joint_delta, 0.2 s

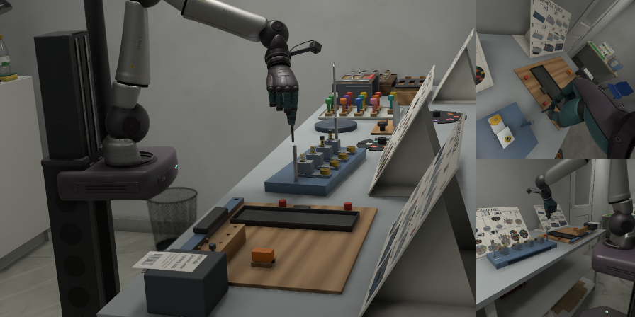R joints -29 13 -19 101 -40 68 100, 498 -35 199, 2 -7 -100, 27 -96 7, 3, tips 15 33 124, 16 57 126, 7 45 64, -10 42 57, -22 42 52. Torso joints 578. Base. Camera 717 -1793 568, -19 95 -25, 98 18 -6

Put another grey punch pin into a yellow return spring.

R453508549488488468462497t501507498i501492498m500500499r499501499l500500500 B500500500
